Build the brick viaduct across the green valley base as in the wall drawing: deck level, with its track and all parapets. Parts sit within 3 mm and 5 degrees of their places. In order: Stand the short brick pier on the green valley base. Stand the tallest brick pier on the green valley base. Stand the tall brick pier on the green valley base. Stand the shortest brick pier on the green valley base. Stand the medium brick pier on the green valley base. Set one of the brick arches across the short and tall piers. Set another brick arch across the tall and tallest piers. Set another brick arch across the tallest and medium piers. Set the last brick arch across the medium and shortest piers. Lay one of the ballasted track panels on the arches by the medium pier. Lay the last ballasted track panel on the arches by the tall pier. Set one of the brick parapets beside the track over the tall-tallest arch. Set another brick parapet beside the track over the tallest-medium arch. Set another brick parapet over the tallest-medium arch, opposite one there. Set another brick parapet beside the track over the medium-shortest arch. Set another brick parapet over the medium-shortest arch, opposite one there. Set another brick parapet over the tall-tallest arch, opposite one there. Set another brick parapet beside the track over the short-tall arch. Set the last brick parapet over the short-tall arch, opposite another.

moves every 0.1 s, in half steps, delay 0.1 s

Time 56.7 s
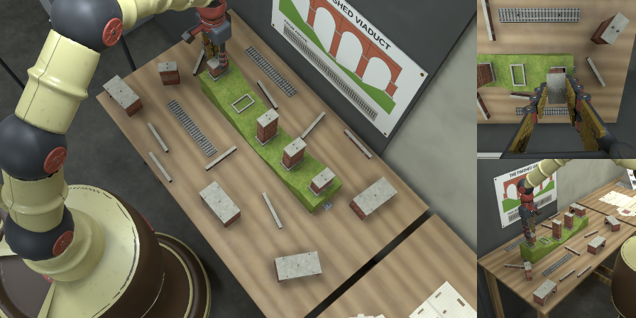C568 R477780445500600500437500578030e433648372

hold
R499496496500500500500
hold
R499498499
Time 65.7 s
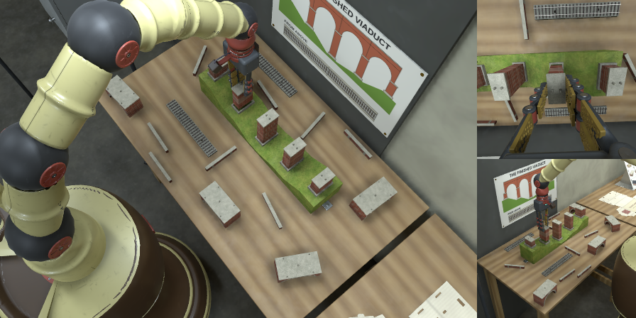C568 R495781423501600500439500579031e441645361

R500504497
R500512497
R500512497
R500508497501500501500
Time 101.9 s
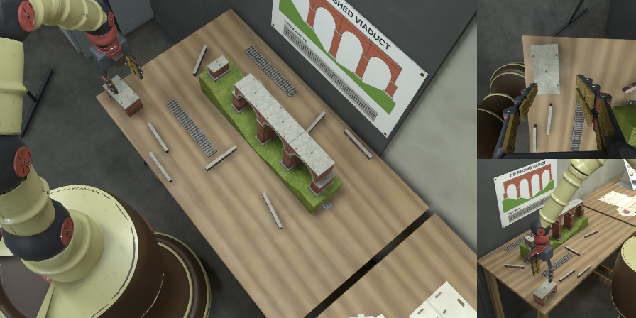C568 R405793436500600500573500568071e400642370

R472510496
R489502497
hold
hold
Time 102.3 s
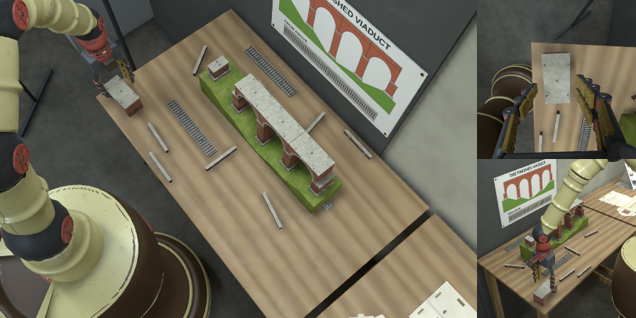C568 R400796436500600501573499569071e397643371

hold
R499510499
R500526500
R499540499
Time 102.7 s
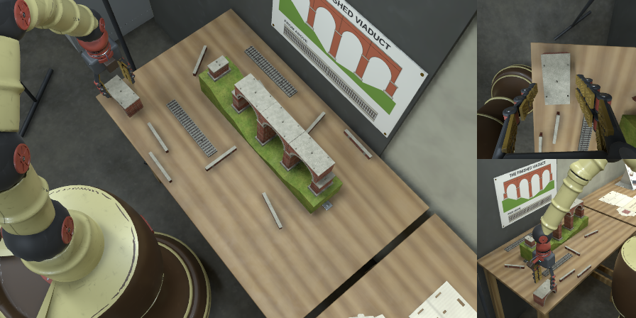C568 R400798436500600501573500568071e397644372

R500542497
R500532497
R500518497
R500506497
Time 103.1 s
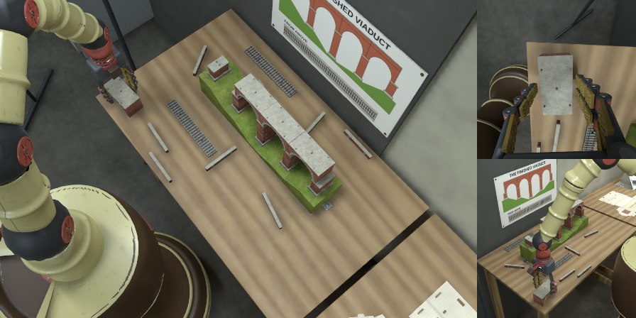C568 R400806436500600500573500568071e397650377

hold
hold
R500496497500500500477
hold
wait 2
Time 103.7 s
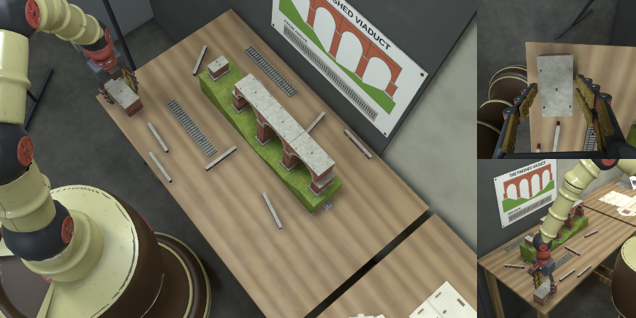C568 R400807436500600500573500568071e397650378

hold
hold
hold
hold
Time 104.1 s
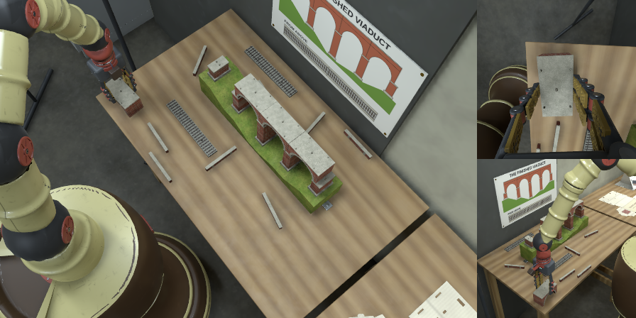C568 R400807436500600501573500568057e397650378

hold
hold
R499494499
R500480497
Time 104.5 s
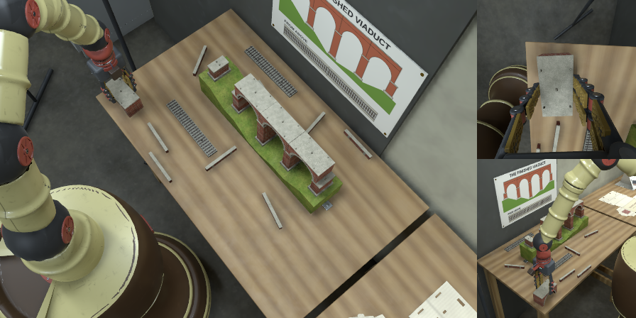C568 R400807436500600501573500568057e397650378

R506462497
R521442497500502500500
R538430498
R560430497500502500500
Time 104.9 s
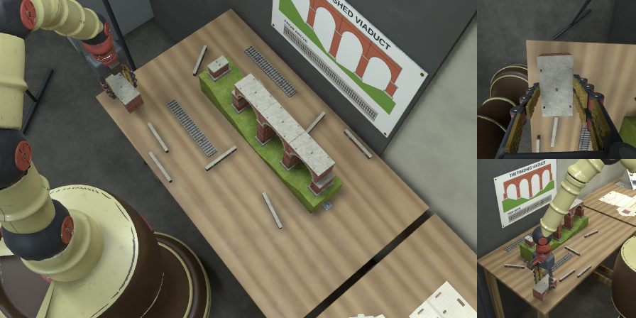C568 R403798436500600501573500568057e398646374

R577436498500502500500
R584438500500502500500
R586438500499502499500
R587440497499502499500
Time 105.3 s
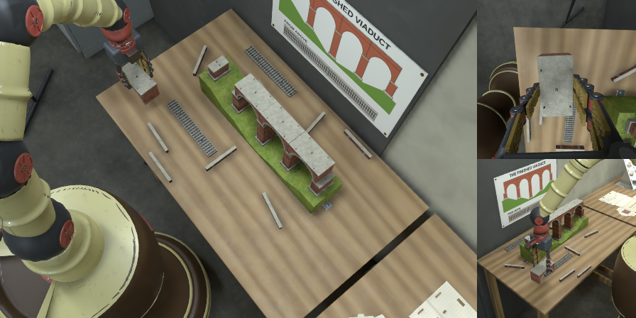C568 R419785436499600501574500567057e405639366

R587440497499502499500
R587440497500504497500
R588438499
R587438497500502500500
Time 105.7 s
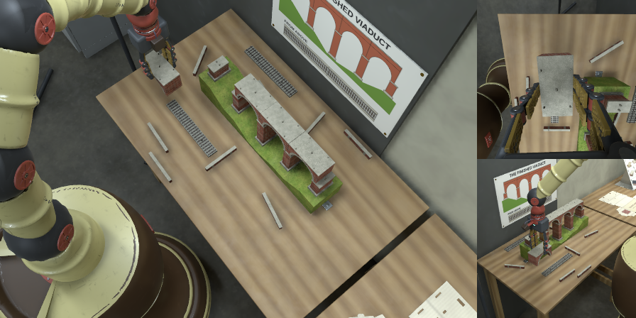C568 R438773436500600501576500565057e412635361

R587438497500502500500
R587440497
R587440497500502497500
R587440497499504499500
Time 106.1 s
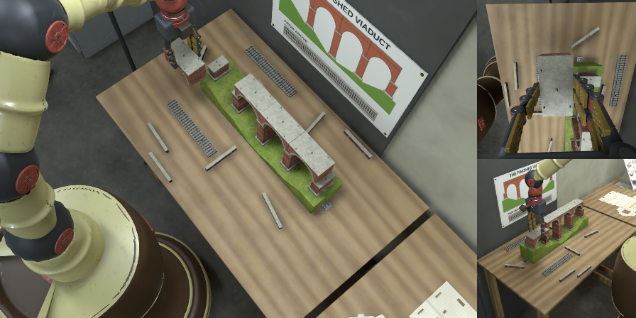C568 R457760436499600501577500564057e418633357

R585442498
R582450498
R578464497501502499500
R564494496
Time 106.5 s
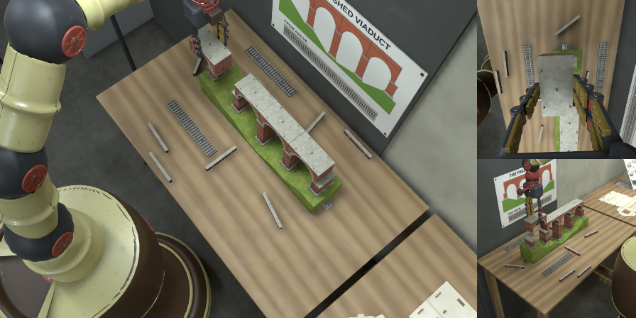C568 R476750436499600500578500563057e425633356

R545530497500502497500
R523560498
R509574498
R500566497
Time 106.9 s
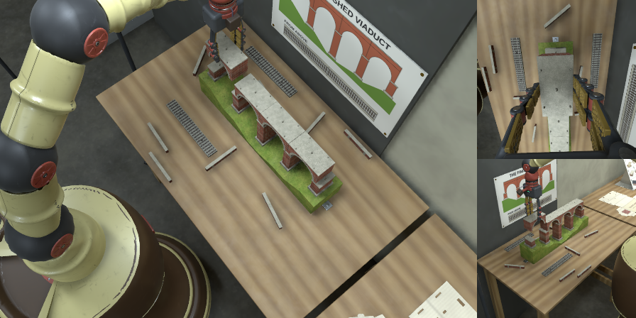C568 R485758436500600500578500562057e431637359

R497546497
R496520496
hold
R500494497
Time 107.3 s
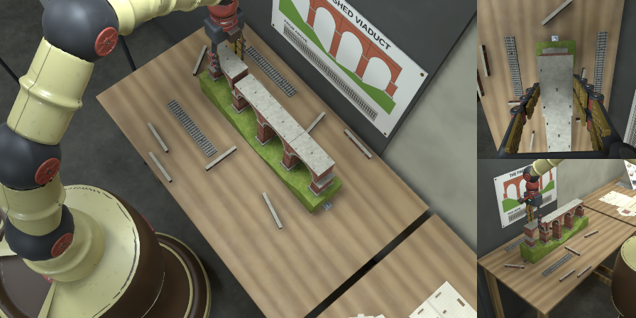C568 R485767436500600501578499562057e434641363

hold
hold
R503500492
R506502486
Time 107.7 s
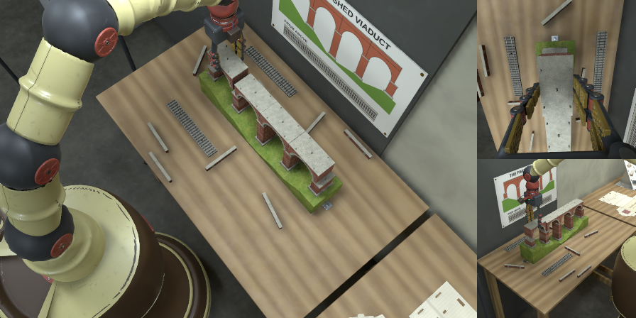C568 R485767436500600501579499562057e434641363

R505502487
R502502493
R502504496
R500508497
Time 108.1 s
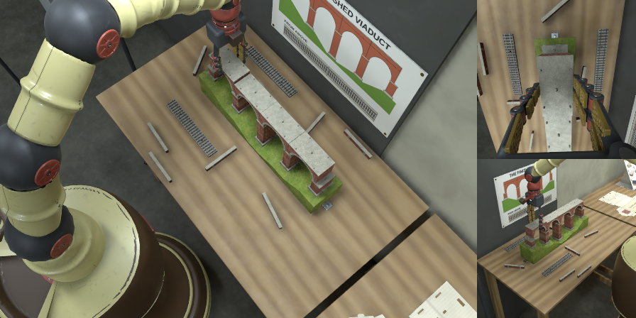C568 R486769435500600501579499562057e434642362

R500508497
R499506496
R499502496
R499500496
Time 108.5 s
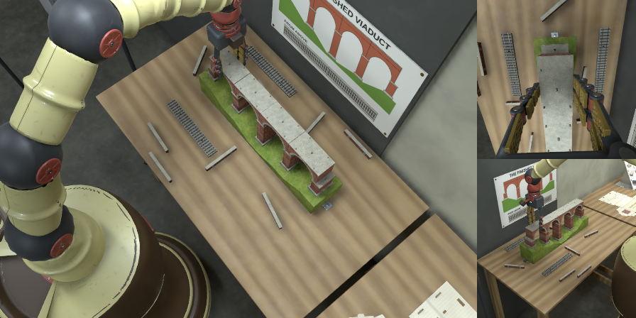C568 R486771435500600501578499562057e435643363

hold
hold
R500498497500500500511
hold
hold
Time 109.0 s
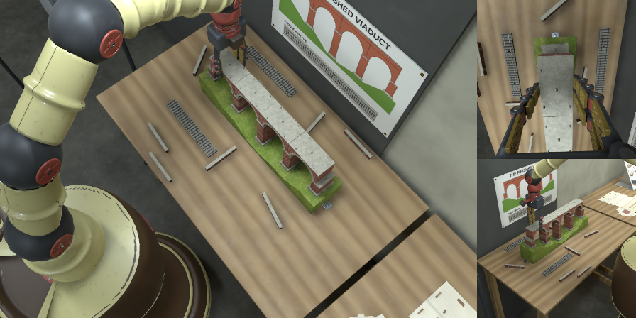C568 R486772435500600501579500562057e435643363

hold
hold
hold
hold
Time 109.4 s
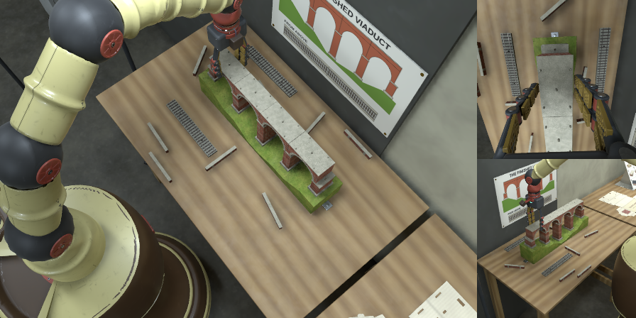C568 R486772435500600501579499562068e435643363

hold
R499486499
R499468499
R497448500
